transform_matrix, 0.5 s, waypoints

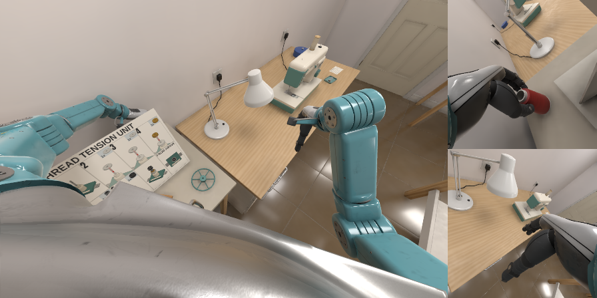R 456 -123 1143, 0 0 -100, 100 0 0, 96, tips 15 -12 123, 21 106 124, 4 106 125. L 459 546 939, -3 2 -100, -92 39 3, 35, tips 15 -22 124, 24 -72 125, 7 -72 125. Base. Head 17 58. Camera 89 21 1532, 51 16 -84, 30 -95 0
right matrix: 0.000 1.000 0.000 0.456 1.000 0.000 0.000 -0.123 0.000 0.000 -1.000 1.143; gripper: 0.096; thumb: 0.015 -0.012 0.123; index: 0.021 0.106 0.124; middle: 0.004 0.106 0.125
left matrix: -0.388 -0.921 -0.027 0.459 -0.922 0.388 0.016 0.546 -0.005 0.031 -1.000 0.939; gripper: 0.035; thumb: 0.015 -0.022 0.124; index: 0.024 -0.072 0.125; middle: 0.007 -0.072 0.125
base: 0.000 0.000 0.000
head: 0.303 1.004

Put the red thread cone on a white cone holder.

left matrix: -0.388 -0.921 -0.026 0.460 -0.922 0.388 0.016 0.545 -0.005 0.031 -1.000 1.014; gripper: 0.020; thumb: 0.016 -0.035 0.122; index: 0.023 -0.064 0.124; middle: 0.007 -0.064 0.123
